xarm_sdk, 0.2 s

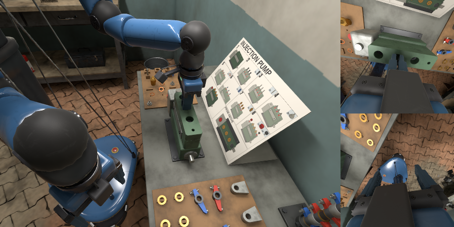R 333 -360 182, 0 0 -100, -50 -87 0, 94. L 514 -51 174, 0 0 -100, 23 -97 0, 8. Base. Camera 476 -474 590, -2 67 -74, 100 7 3
right.set_servo_cartesian([332.6, -360.1, 181.6, -179.9, 0.1, -30.0])
right.set_gripper_position(850)
left.set_servo_cartesian([513.9, -51.0, 174.1, -179.9, -0.2, 13.4])
left.set_gripper_position(73)
base.move(0.0, 0.0, 0.0)

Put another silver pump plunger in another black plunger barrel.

right.set_servo_cartesian([332.5, -360.0, 181.9, -179.9, 0.1, -30.0])
left.set_servo_cartesian([514.2, -51.0, 173.8, -180.0, 0.3, 13.4])
left.set_gripper_position(209)
base.move(-0.1, 0.1, 0.0)
